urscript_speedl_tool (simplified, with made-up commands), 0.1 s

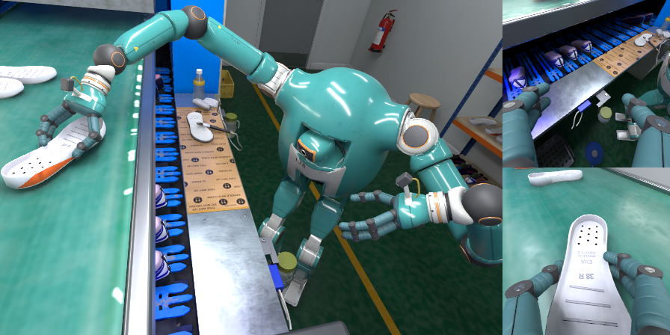R -362 424 523, -25 57 -78, -96 -7 26, 57, tips 0 -39 145, 12 33 146, -12 38 147. L 289 454 434, -76 57 32, 44 8 89, 107, tips 0 63 145, 12 -61 147, -12 -62 146. Camera 761, 9 63 77, 99 -14 0

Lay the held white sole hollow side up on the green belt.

right: speedl(in_tool([-0.009, 0.009, 0.003, 0.00, 0.00, 0.00]), a=5)
right: rq_move(170)
right: set_thumb([0.000, 0.000, 0.000])
right: set_index([0.000, 0.000, 0.000])
right: set_middle([0.000, 0.000, 0.000])
left: speedl(in_tool([0.000, 0.000, 0.000, 0.00, 0.00, 0.00]), a=5)
left: rq_move(38)
left: set_thumb([0.000, 0.000, 0.000])
left: set_index([0.000, 0.000, 0.000])
left: set_middle([0.000, 0.000, 0.000])
